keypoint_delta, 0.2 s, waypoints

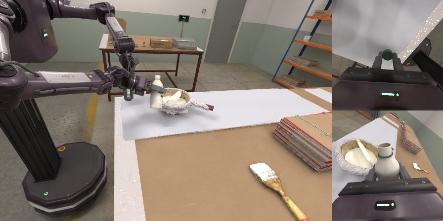R 6 333 642, 91 36 22, 39 -52 -76, 54. L -173 462 784, 0 100 0, -76 0 -65, 28. Camera 1311, 5 56 83, 100 -9 0

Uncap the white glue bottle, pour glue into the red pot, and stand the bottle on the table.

R586502544519504438497488465 L500528500489500490512500510
